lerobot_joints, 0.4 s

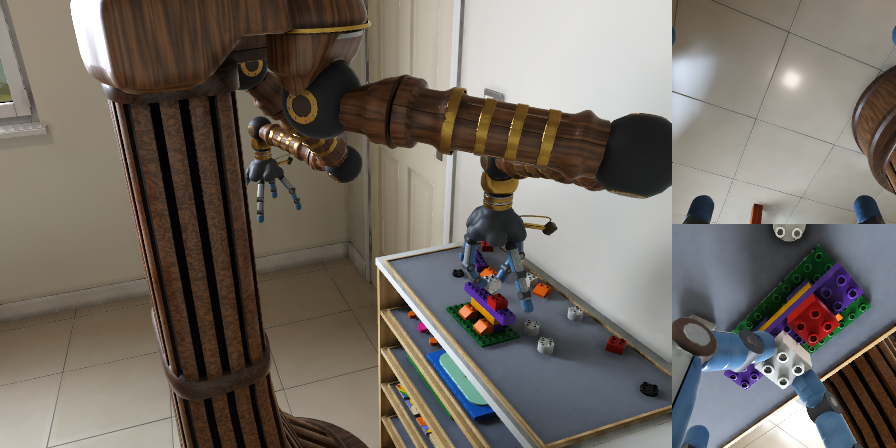R joints 53 85 -115 128 70 -74 -95, 494 -192 123, 0 0 -100, -100 9 0, 25, tips 0 -22 177, 129 0 171, 1 22 177, -116 0 176. L joints 10 44 92 104 -44 -99 38, 251 731 14, 0 0 -100, 86 -50 0, 195, tips 0 110 179, 110 0 179, 0 -110 179, -110 0 179. Torso joints 412. Base. Camera -238 -1031 767, 36 83 -42, 91 -41 -4
{"right_j1.pos": 52.7, "right_j2.pos": 85.3, "right_j3.pos": -114.9, "right_j4.pos": 128.4, "right_j5.pos": 69.8, "right_j6.pos": -74.0, "right_j7.pos": -95.0, "right_grip.pos": 13, "right_thumb_x.pos": 0.0, "right_thumb_y.pos": -22.4, "right_thumb_z.pos": 177.0, "right_index_x.pos": 129.5, "right_index_y.pos": 0.0, "right_index_z.pos": 170.8, "right_middle_x.pos": 0.5, "right_middle_y.pos": 21.8, "right_middle_z.pos": 176.8, "right_ring_x.pos": -116.5, "right_ring_y.pos": 0.0, "right_ring_z.pos": 176.0, "left_j1.pos": 10.4, "left_j2.pos": 43.5, "left_j3.pos": 92.1, "left_j4.pos": 104.2, "left_j5.pos": -44.3, "left_j6.pos": -99.0, "left_j7.pos": 37.9, "left_grip.pos": 100, "left_thumb_x.pos": 0.0, "left_thumb_y.pos": 109.7, "left_thumb_z.pos": 178.8, "left_index_x.pos": 109.8, "left_index_y.pos": 0.0, "left_index_z.pos": 178.8, "left_middle_x.pos": 0.0, "left_middle_y.pos": -109.8, "left_middle_z.pos": 178.8, "left_ring_x.pos": -109.8, "left_ring_y.pos": 0.0, "left_ring_z.pos": 178.8, "t1.pos": 412.0, "forward.pos": 0.0, "left.pos": 0.0, "turn_left.pos": 0.0}

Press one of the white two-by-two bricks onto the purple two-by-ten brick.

{"right_j1.pos": 52.3, "right_j2.pos": 83.7, "right_j3.pos": -116.5, "right_j4.pos": 127.4, "right_j5.pos": 68.0, "right_j6.pos": -73.3, "right_j7.pos": -94.5, "right_grip.pos": 5, "right_thumb_x.pos": 0.0, "right_thumb_y.pos": 2.3, "right_thumb_z.pos": 161.2, "right_index_x.pos": 129.7, "right_index_y.pos": 0.0, "right_index_z.pos": 170.9, "right_middle_x.pos": 0.3, "right_middle_y.pos": -14.2, "right_middle_z.pos": 152.4, "right_ring_x.pos": -116.1, "right_ring_y.pos": 0.0, "right_ring_z.pos": 176.2, "left_j1.pos": 10.4, "left_j2.pos": 43.5, "left_j3.pos": 92.1, "left_j4.pos": 104.2, "left_j5.pos": -44.3, "left_j6.pos": -99.0, "left_j7.pos": 37.8, "left_grip.pos": 100, "left_thumb_x.pos": 0.0, "left_thumb_y.pos": 109.7, "left_thumb_z.pos": 178.8, "left_index_x.pos": 109.8, "left_index_y.pos": 0.0, "left_index_z.pos": 178.8, "left_middle_x.pos": 0.0, "left_middle_y.pos": -109.8, "left_middle_z.pos": 178.8, "left_ring_x.pos": -109.8, "left_ring_y.pos": 0.0, "left_ring_z.pos": 178.8, "t1.pos": 412.1, "forward.pos": 0.0, "left.pos": 0.2, "turn_left.pos": 0.0}
